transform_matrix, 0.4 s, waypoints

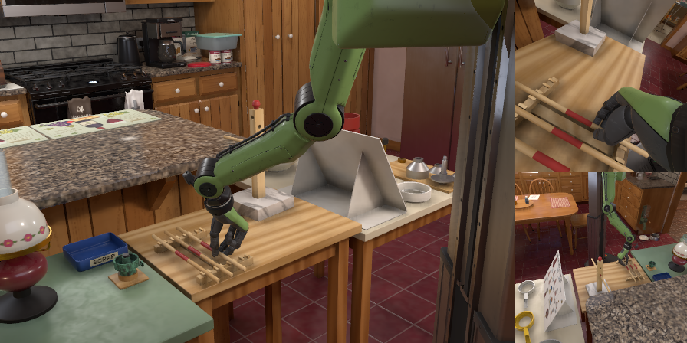R 368 -438 29, 34 6 -94, -68 -68 -29, 5, tips 15 37 124, 24 57 125, 7 57 125, -10 39 59. Base. Camera 166 660 602, 9 -94 -32, -100 -8 -3
matrix: 0.653 -0.678 0.337 0.368 -0.734 -0.676 0.062 -0.438 0.186 -0.288 -0.939 0.029; gripper: 0.005; thumb: 0.015 0.037 0.124; index: 0.024 0.057 0.125; middle: 0.007 0.057 0.125; ring: -0.010 0.039 0.059
base: 0.000 0.000 0.000

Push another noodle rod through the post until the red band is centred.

matrix: 0.654 -0.679 0.333 0.367 -0.732 -0.679 0.053 -0.439 0.191 -0.278 -0.941 0.043; gripper: 0.000; thumb: 0.016 0.049 0.121; index: 0.023 0.052 0.123; middle: 0.006 0.052 0.123; ring: -0.010 0.038 0.059
